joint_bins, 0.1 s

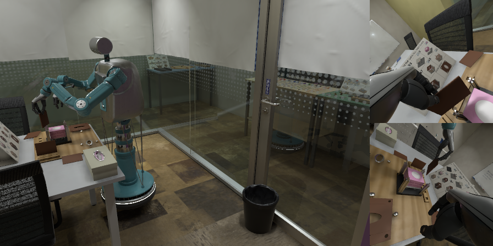R joints 22 53 -12 126 66 -77 -6, 418 -248 951, 0 0 -100, 71 71 0, 17, tips 15 24 124, 15 69 125, 6 44 74. L joints 61 14 -45 98 32 -94 31, 550 54 1001, -2 2 -100, -94 35 3, 0, tips 15 -40 124, 21 -53 126, 4 -54 125. Torso joints 318. Base. Camera 530 2005 1517, -45 -82 -34, -87 49 -2

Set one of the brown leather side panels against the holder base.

128 128 128 128 128 128 128 45 128 128 128 128 128 128 128 128 128 134 127 116 128 122 122 156 0 128 128 128 128 128 128 128 128 128 128 128 128 128
